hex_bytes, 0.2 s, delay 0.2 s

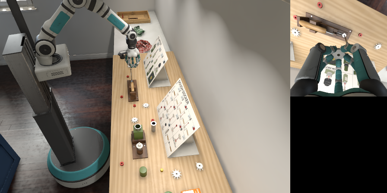R -106 851 1313, 0 100 0, 47 0 88, 29, tips 0 -22 146, 22 -7 146, 13 19 146, -13 18 146, -22 -7 146. Base. Camera 1059, -1 67 74, 100 2 0

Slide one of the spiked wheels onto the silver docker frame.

8458147F58057F7810E8F800800800800800800800800800800800800800800800800800800
